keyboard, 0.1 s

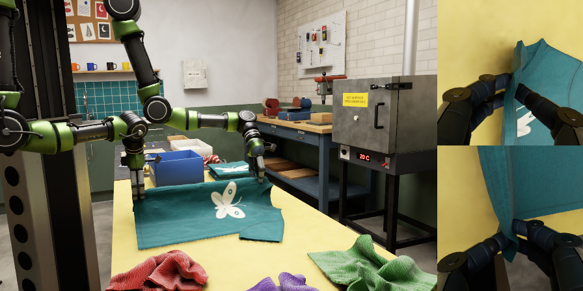R -276 333 1026, 5 98 -19, 26 -19 -95, 0, tips 0 -6 144, 12 7 145, -12 7 146. L 134 333 1154, 6 97 -23, 24 -24 -94, 0, tips 0 10 145, 12 -6 147, -12 -7 146. Base. Camera 1227, -1 17 99, 100 4 0

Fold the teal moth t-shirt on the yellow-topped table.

R> a2 f6 w5 k1 L> a2 f6 w5
